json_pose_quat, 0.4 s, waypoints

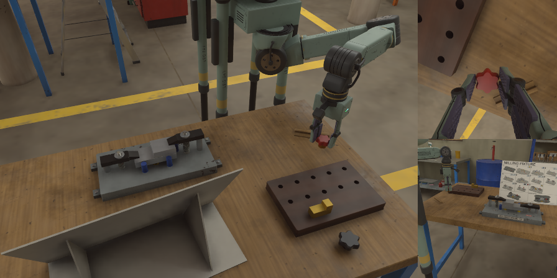R 609 -26 73, 0 1 -100, -91 -42 0, 40. Base. Camera 1218 -601 731, -72 26 -65, 35 93 -2
{"arm": {"position": [0.609, -0.026, 0.073], "rotation": [0.003, -0.842, 0.539, 0.001], "gripper": 0.040}, "base": [0.000, 0.000, 0.000]}

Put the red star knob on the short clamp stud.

{"arm": {"position": [0.577, -0.147, 0.094], "rotation": [-0.001, -0.948, 0.320, -0.001], "gripper": 0.029}}
